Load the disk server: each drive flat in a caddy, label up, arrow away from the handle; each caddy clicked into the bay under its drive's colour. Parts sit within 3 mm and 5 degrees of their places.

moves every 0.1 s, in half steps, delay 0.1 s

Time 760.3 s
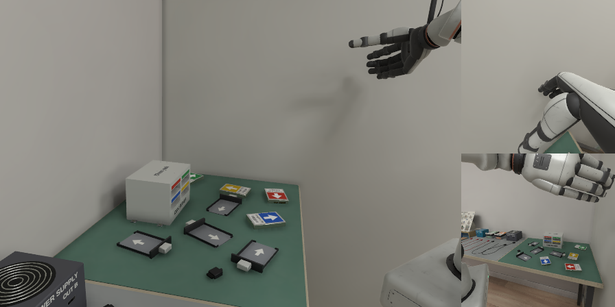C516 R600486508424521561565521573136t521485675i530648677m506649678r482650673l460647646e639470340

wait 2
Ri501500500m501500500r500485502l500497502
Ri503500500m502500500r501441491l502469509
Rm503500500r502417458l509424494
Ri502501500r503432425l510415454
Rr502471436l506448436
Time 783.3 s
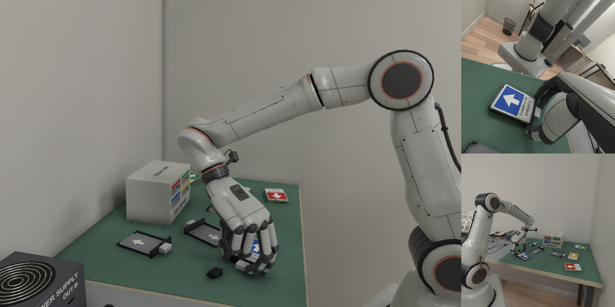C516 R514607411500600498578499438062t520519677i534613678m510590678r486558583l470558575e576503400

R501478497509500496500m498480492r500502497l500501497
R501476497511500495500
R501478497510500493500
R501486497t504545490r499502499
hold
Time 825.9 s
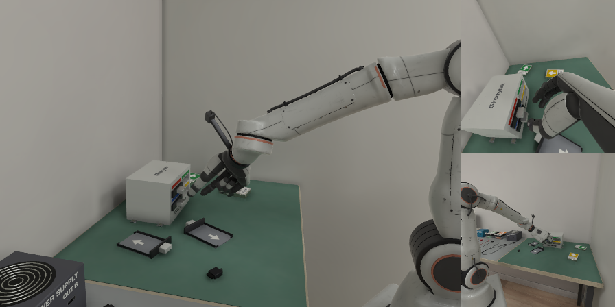C516 R486587467436575514537514592052t521530677i534604678m509602678r486557586l469557577e607495390

R536512582493496468500t500489500i500510500m500512500r500500503l501498504
R531512588494498466500
R532514594495498465500r500500503l501500502
R533514598495498465500r500500503l500501502
R534516600495498465500r500500503
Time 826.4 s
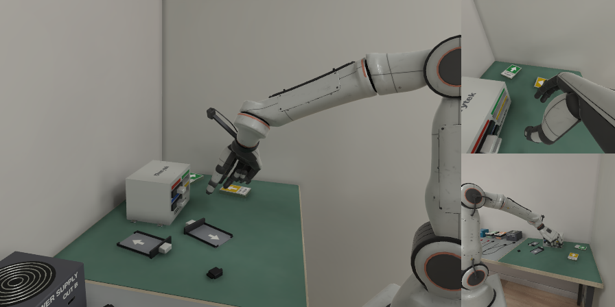C516 R497592489461592507537509593080t521516677i534617678m509617678r486557591l470554582e594497400

R534516600497498463500r499500503l500501502
R532516597499500467500
R529518589499500470500
R528520580498500472500
R523522566499502477500
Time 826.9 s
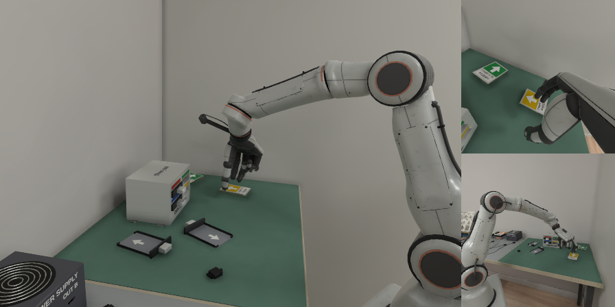C516 R507597515491600501536502593080t521516677i534617678m509617678r486557594l470556585e579506417

R517518546500502483500
R511514531502500489500
R506506515
R502500503502500499500
R502498499
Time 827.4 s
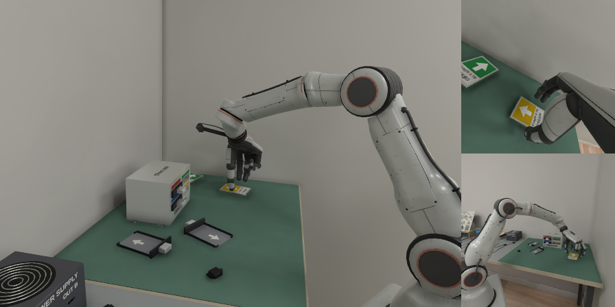C516 R511601524503600500537499593080t521516677i534617678m509617678r486557594l470556585e575510423

hold
hold
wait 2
R499498498
hold
hold
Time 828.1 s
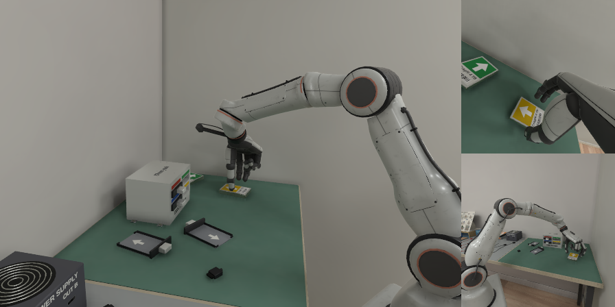C516 R511601524503600500537499593080t521516677i534617678m509617678r486557594l470556585e575510423

hold
R502508499
R502516499
R501522497
R501522497
R501520497
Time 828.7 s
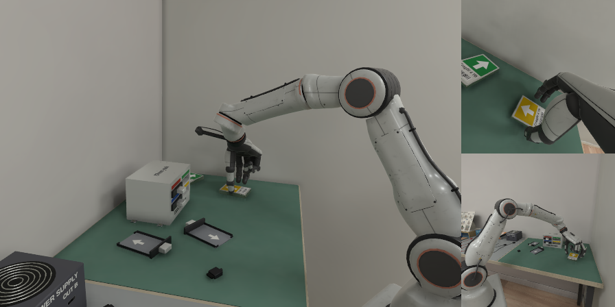C516 R510605524503600500537499593080t521516677i534617678m509617678r486557594l470556585e574511423

R502514499500498500500
R502506499
hold
hold
R502500499t500505500i500495500m500495500
Rt500511500i500489500m500489500
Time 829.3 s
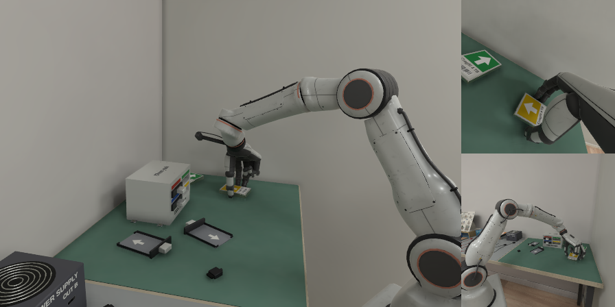C516 R510608524503600500536499593080t521516677i534617678m509617678r486557594l470556585e573511424

Rt500512500i500489500m500489500
Ri500499500m501500500
Rt500502499i500500499m500501499r500500499l501500499
Rt501507499i499497499m500498499r500500496l501500496
Rt501510499i499493499m500494499
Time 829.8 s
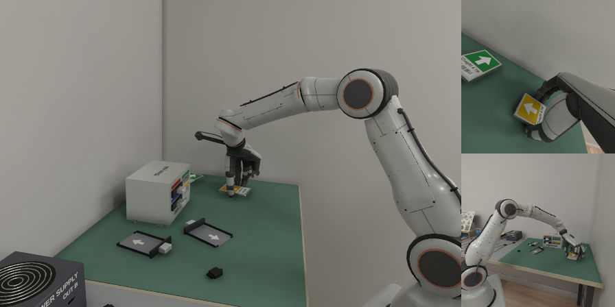C516 R510608524503600500536499593068t521521677i534610678m509611678r486557593l470556584e573511424

Ri499495499r500500496l501501496
R506490498t501513498i500493499m500493499r500500496l501501496
R512472499r500501496
R528450495t501513499r500501496l500501497
R551434490r500501496l500501497
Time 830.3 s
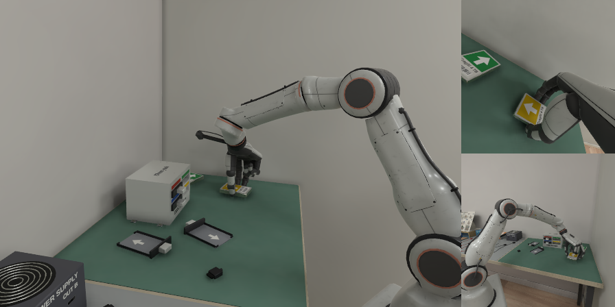C516 R512605524503600500536499593065t521522676i534608678m509608678r486557586l470557578e576509422

R565428475
R566432455502502499500r500501496l500501497
R552448431
R532468408
R514486396r499502498l500501499
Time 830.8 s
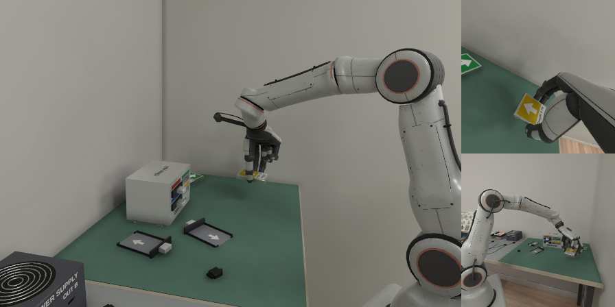C516 R527589512503600502537497593065t521522677i534608678m509608678r486558581l469559573e592499406

R501496391499502498500
R492498392
R484500390499502498500
R475500391
R466500393498502497500
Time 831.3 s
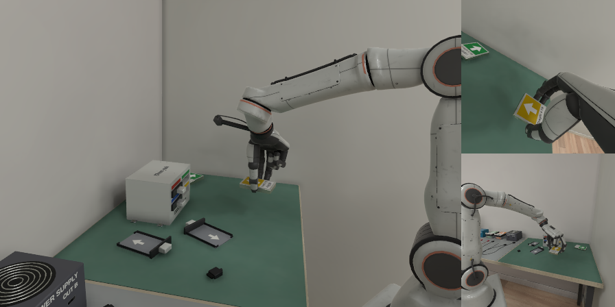C516 R526588483503600504538496592065t521522677i534608678m509608678r485560580l469560573e601496394

R459500400498502497500
R448500402497502499500
R439500411497502499500
R432500413497502499500
R424500424
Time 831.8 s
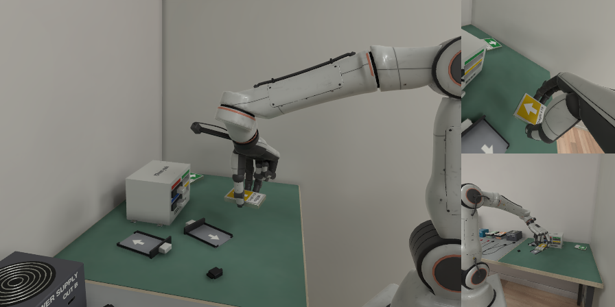C516 R512588457505600505540494591065t521522677i534608678m509608678r485560580l469560573e595497393

R416500429498502501500
R410500435
R409500444499500498500
R403500453500500500500
R397502459
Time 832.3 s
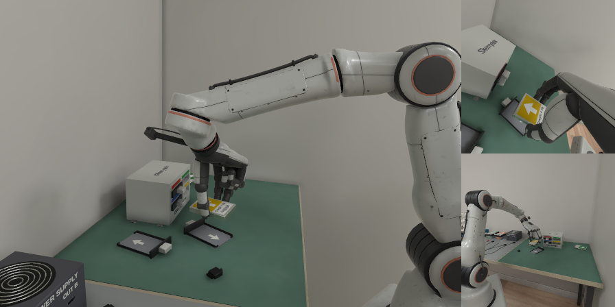C516 R489587439506600506542492591065t521522677i534608678m509608678r485560580l469560573e574503392

R404504469
R407508476498500501500
R416514487
R426518495499500503500
R443516502
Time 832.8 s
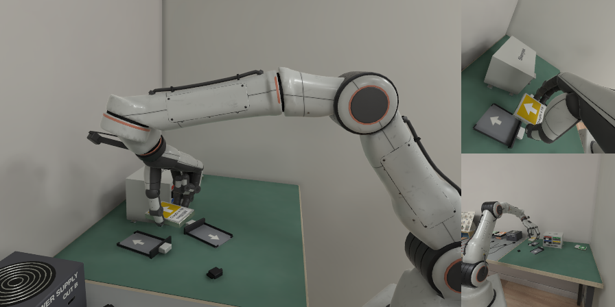C516 R464590433507600506542492590065t521522677i534608678m509608678r485560580l469560573e552517392

R463510503
R482504502
R491500501
hold
hold
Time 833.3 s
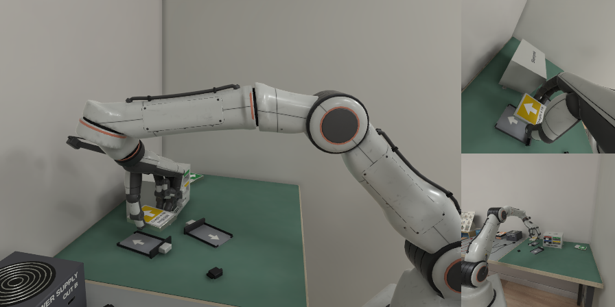C516 R457593433506600506542492590065t521522677i534608678m509608678r485560580l469560573e547522392

hold
hold
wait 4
R495510496
R484526491503500501500
R479536487504498499500
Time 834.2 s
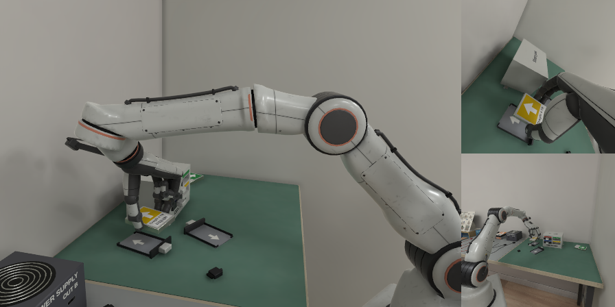C516 R455596432505600506542492590065t521522677i534608678m509608678r485560580l469560573e545524392

R482536488503498498500
R487530492
R495524496
R505516497501500502500
R511508495
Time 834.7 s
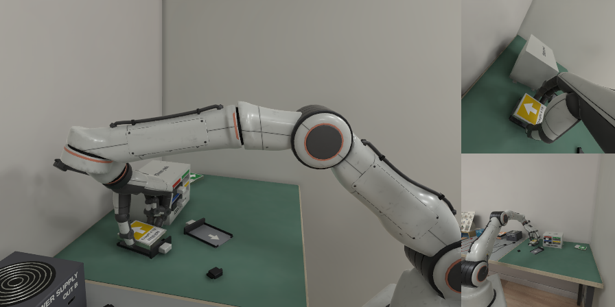C516 R452604431507599508542490590065t521522677i534608678m509608678r485560580l469560573e541528391

R508504494
R505504497
R502504496
R501500494498500501500
R502500496494500502500
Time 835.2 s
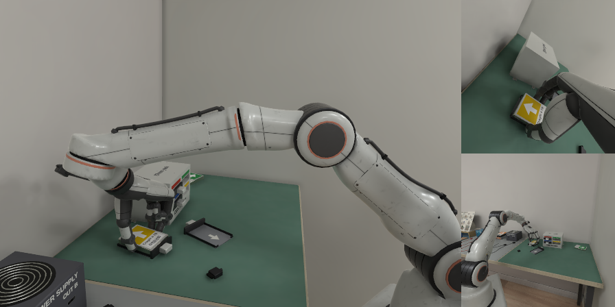C516 R452606429506599508542490590065t521522677i534608678m509608678r485560580l469560573e542528390

R504504502491500504500
R503506505489500505500
R504504502492500506500
R504500502495500503500
hold
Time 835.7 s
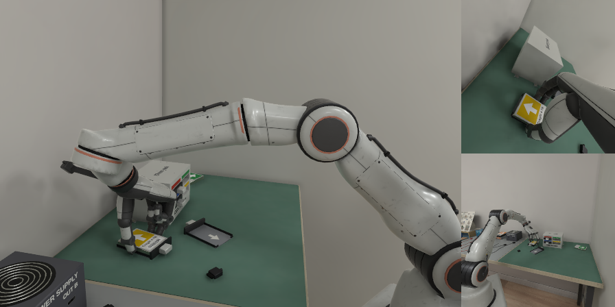C516 R452607429503600500542498591065t521522677i534608678m509608678r485560580l469560573e544526392

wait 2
Rt500507499i500497500m500497499
R503496501t500499500i500499500m500499500
Ri500501500m500501500
R504494499t500499500i500502500m500502500
R508494497t500499500i500503500m500503500
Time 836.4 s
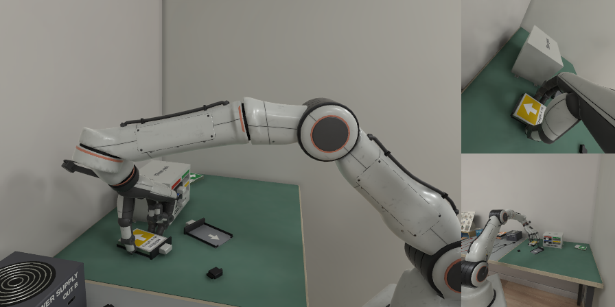C516 R453607429503600500542499591068t521520677i534609678m509609678r485560580l469560573e544525392

R514494493500502500500t500498500i500503500m500503500
R525496488500504500500t500493500i500508500m500508500r500500504l501498503
R535496484500506500500t500492500i500510500m500510500r500498505l500498504
R538496484500508500500r501496506l501497507
R533498485500508500500r500498508l501499505
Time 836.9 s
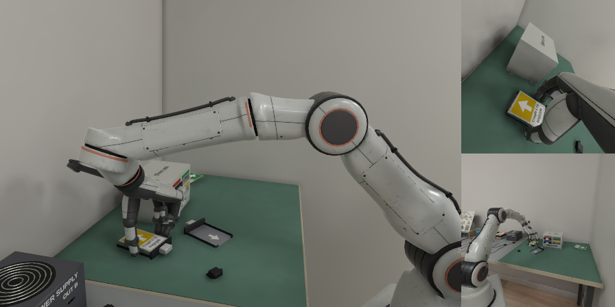C516 R458607427503600500545499589086t521512677i534619678m509620678r486558584l469557576e548520391

R530500487500510500500l500500504
R528502488500510500500r500501505l501500502
R524502489499510498500r500500503l501500502
R519500492499508498500r500500503l501500502
R512500497l500500502
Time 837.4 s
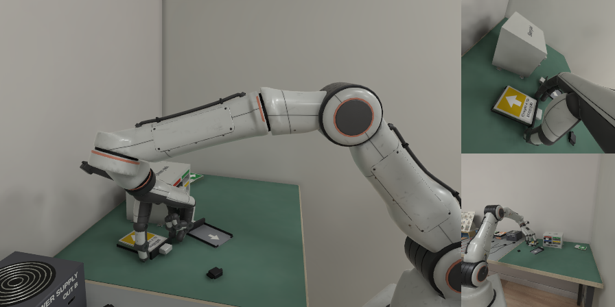C516 R465607423502600500553499585089t521511677i534621678m509622678r486557593l470556582e551518390

R506498498502502499500l500499502
hold
Rl501499501
Rt500502500i500497500m500497500
Rt500508500i500491500m500492500
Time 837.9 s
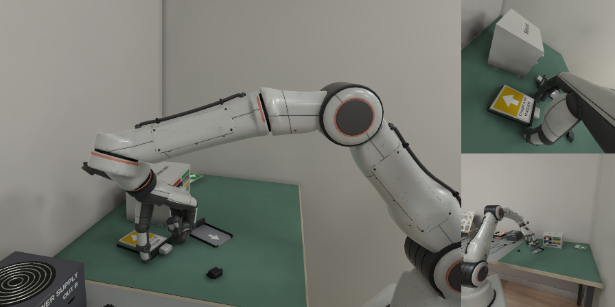C516 R466607423503600501554498584088t521511677i534620678m509621678r486557594l470555585e551518390

Rt500511500i500487500m500488500
Rt500511500i500488500m500488500
Rt500498500i499501500m500488500
Rm500488500
Rm500488500
